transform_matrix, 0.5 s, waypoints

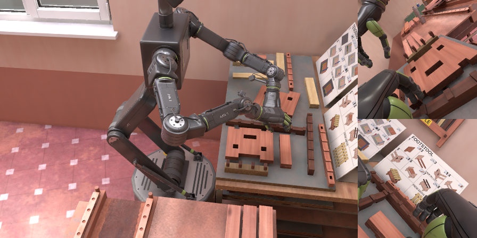R 521 -264 939, 33 10 -94, 90 28 34, 37, tips 15 21 124, 21 73 126, 4 72 125, -12 73 121, -28 75 109. L 481 -122 848, -2 -25 -97, 7 97 -25, 27, tips 15 -26 124, 23 -68 125, 6 -67 125, -10 -40 66, -21 -39 59. Base. Camera 354 -1440 1972, -16 74 -65, 98 17 -4
right matrix: -0.293 0.899 0.326 0.521 0.956 0.275 0.100 -0.264 0.000 0.341 -0.940 0.939; gripper: 0.037; thumb: 0.015 0.021 0.124; index: 0.021 0.073 0.126; middle: 0.004 0.072 0.125; ring: -0.012 0.073 0.121; little: -0.028 0.075 0.109
left matrix: -0.997 0.074 -0.025 0.481 0.078 0.966 -0.247 -0.122 0.006 -0.248 -0.969 0.848; gripper: 0.027; thumb: 0.015 -0.026 0.124; index: 0.023 -0.068 0.125; middle: 0.006 -0.067 0.125; ring: -0.010 -0.040 0.066; little: -0.021 -0.039 0.059
base: 0.000 0.000 0.000

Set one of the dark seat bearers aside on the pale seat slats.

right thumb: 0.015 0.020 0.124; middle: 0.003 0.073 0.125
left matrix: -0.997 0.073 -0.025 0.482 0.077 0.966 -0.246 -0.122 0.006 -0.247 -0.969 0.827; thumb: 0.015 -0.025 0.124; index: 0.023 -0.067 0.125; middle: 0.006 -0.068 0.125; ring: -0.010 -0.040 0.067
